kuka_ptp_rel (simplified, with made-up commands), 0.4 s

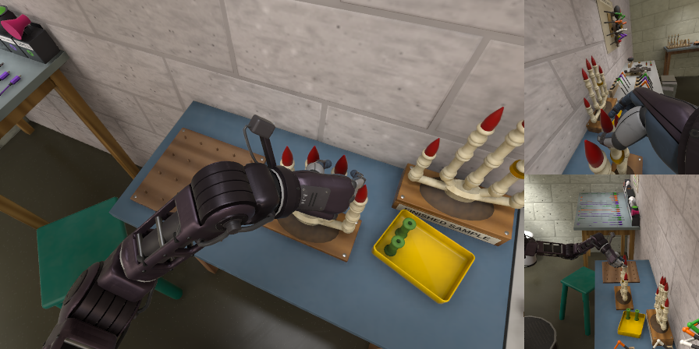R joints 67 2 50 93 -60 -68 62, 512 -558 257, 68 -39 -62, -50 -87 0, 18, tips 13 18 104, 13 60 105, 6 37 62, -8 34 55, -19 34 49. Torso joints 570. Base. Camera 270 -460 672, 51 4 -86, -6 -100 -8

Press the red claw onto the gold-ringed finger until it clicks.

PTP_REL {A1 5.87, A2 2.12, A3 -2.64, A4 -4.83, A5 -2.87, A6 -1.60, A7 0.95}
GRIP(18.0)
SET_little({little_x 0.8, little_y -1.3, little_z 1.1})
